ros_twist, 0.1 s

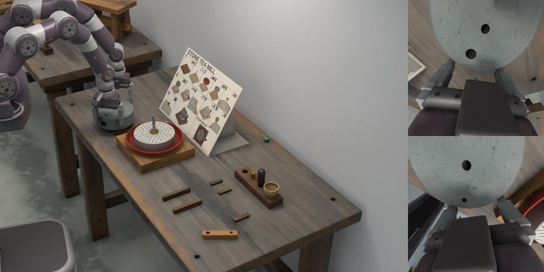R 444 -26 66, 1 1 -100, 90 -44 0, 94. L 513 114 72, -1 -1 -100, -90 43 0, 94. Base. Camera 189 -2168 1395, 25 80 -55, 96 -29 0

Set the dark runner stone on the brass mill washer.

right_twist: {linear: {x: 0.026, y: -0.012, z: 0.124}, angular: {x: -0.01, y: 0.00, z: 0.41}}
right_gripper: {position: 0.094}
left_twist: {linear: {x: -0.034, y: 0.010, z: 0.119}, angular: {x: 0.00, y: 0.00, z: 0.45}}
left_gripper: {position: 0.094}
cmd_vel: {linear: {x: 0.000, y: 0.000}, angular: {z: 0.00}}
